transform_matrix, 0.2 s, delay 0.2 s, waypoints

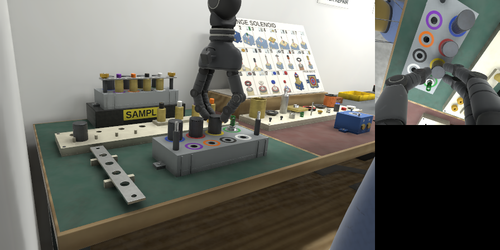R 591 -37 105, 0 0 -100, 92 38 0, 25, tips 0 -25 177, 15 22 178, -15 23 178. Base. Camera 55 386 268, 81 -51 -28, -52 -85 4
matrix: -0.382 0.924 0.004 0.591 0.924 0.382 -0.003 -0.037 -0.005 0.002 -1.000 0.105; gripper: 0.025; thumb: 0.000 -0.025 0.177; index: 0.015 0.022 0.178; middle: -0.015 0.023 0.178
base: 0.000 0.000 0.000

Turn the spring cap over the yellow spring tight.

matrix: -0.703 0.712 0.001 0.591 0.712 0.703 -0.001 -0.038 -0.001 0.000 -1.000 0.113; gripper: 0.032; thumb: 0.000 -0.030 0.177; index: 0.015 0.026 0.178; middle: -0.015 0.027 0.178
base: -0.001 0.000 0.000
